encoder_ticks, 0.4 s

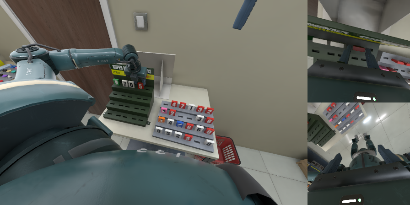R joints 154 13 -101 86 -29 100 -108, 288 -3 539, 0 0 -100, 0 -100 0, 110. L joints 88 80 -93 110 -109 73 57, 457 424 181, 32 13 -94, 39 -92 1, 43. Torso joints 492. Base. Head 37 47. Camera 93 48 559, 55 41 -73, 60 -80 0
3796,2195,896,3029,1720,3182,821,110,3051,2960,984,3305,811,2881,2692,43,492,0,0,2048,2466,2584

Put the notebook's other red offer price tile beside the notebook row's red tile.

3796,2195,896,3029,1720,3182,821,110,3050,2929,999,3372,794,2926,2783,43,491,0,0,2048,2465,2583
